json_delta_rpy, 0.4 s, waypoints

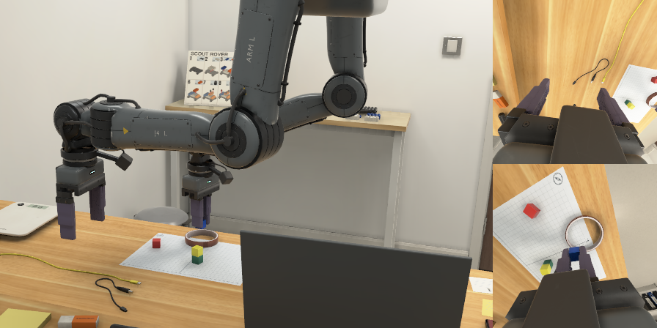R 335 -209 69, 0 0 -100, -24 -97 0, 19. L 434 162 181, 0 0 -100, 0 -100 0, 94. Base. Camera -206 1144 629, 29 -92 -27, -95 -31 2

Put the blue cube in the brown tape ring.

{"right": {"position": {"x": 8.6, "y": -26.7, "z": -22.0}, "rotation": {"roll": -0.4, "pitch": -0.5, "yaw": 0.4}, "grip": 0.12}, "left": {"position": {"x": 0.0, "y": 0.3, "z": 0.0}}, "base": {"forward": -0.4, "left": -0.2, "turn_left": 0.0}}
